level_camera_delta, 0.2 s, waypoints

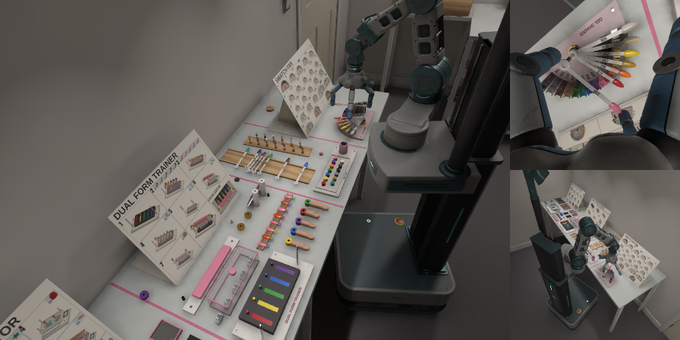R 333 833 1274, 0 100 0, -97 0 25, 132, tips 0 -76 157, 122 0 140, 0 75 158, -122 0 140. Base. Camera 1721, -7 68 73, 99 10 0

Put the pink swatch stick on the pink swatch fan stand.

R500509500500500500497t500500500i500500500m500498500r500500500 B500500500
